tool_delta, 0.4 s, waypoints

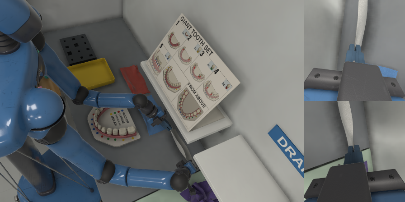R 302 1153 458, 39 69 61, 69 -66 31, 3. L 210 1151 656, 72 64 -25, -69 66 -31, 3. Base. Camera 1252, 9 81 58, 99 -10 0

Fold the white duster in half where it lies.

R500494499503500501502 L501506499497501498502 B500500500
